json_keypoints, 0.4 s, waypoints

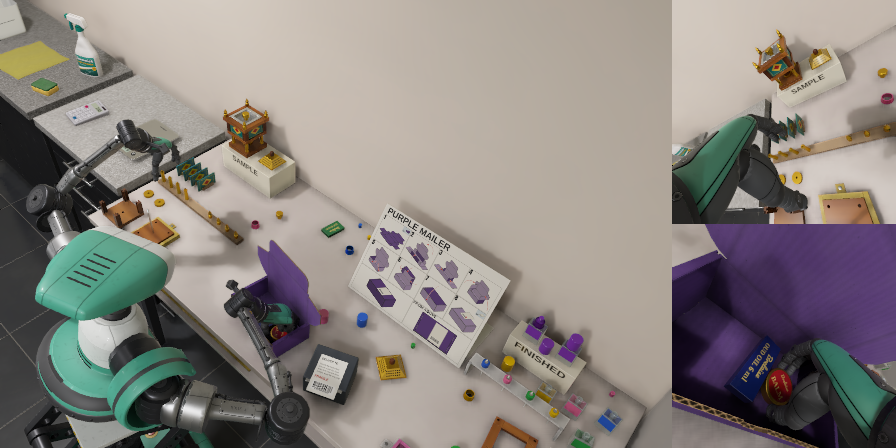R 465 -128 869, 0 -16 -99, 99 -11 2, 49, tips 15 13 124, 24 77 126, 7 77 125, -10 43 56, -22 41 51. L 440 466 1088, -1 2 -100, -89 -46 0, 87, tips 15 4 124, 24 -98 125, 6 -98 125, -10 -40 66, -21 -39 60. Base. Camera -49 -924 2267, 47 53 -71, 79 -62 5
{"right": {"points": [465.3, -109.6, 987.6, 431.0, -124.6, 868.5, 499.8, -132.2, 869.7], "thumb": [14.6, 12.6, 124.4], "index": [24.1, 77.0, 125.6], "middle": [6.7, 76.6, 125.4], "ring": [-10.0, 43.2, 56.2], "little": [-21.8, 41.5, 50.6]}, "left": {"points": [441.5, 463.9, 1208.2, 392.8, 441.6, 1088.2, 488.0, 491.1, 1088.3], "thumb": [15.1, 4.4, 124.2], "index": [23.6, -97.5, 125.4], "middle": [6.2, -98.3, 125.4], "ring": [-9.8, -40.1, 66.3], "little": [-21.5, -39.4, 59.5]}, "base": [0.0, 0.0, 0.000]}

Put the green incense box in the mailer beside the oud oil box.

{"right": {"points": [464.2, -110.4, 1043.7, 425.7, -124.4, 924.5, 502.4, -133.2, 925.8], "thumb": [14.6, 10.0, 124.4], "index": [23.9, 81.5, 125.7], "middle": [6.7, 82.0, 125.5], "ring": [-10.0, 41.7, 58.2], "little": [-21.8, 41.0, 52.6]}, "left": {"points": [440.5, 464.7, 1208.5, 391.7, 442.4, 1088.5, 487.2, 491.3, 1088.5], "thumb": [14.9, 4.3, 123.9], "middle": [6.2, -98.2, 125.4], "ring": [-9.8, -40.2, 66.2], "little": [-21.3, -39.4, 59.6]}, "base": [0.1, 0.3, 0.000]}
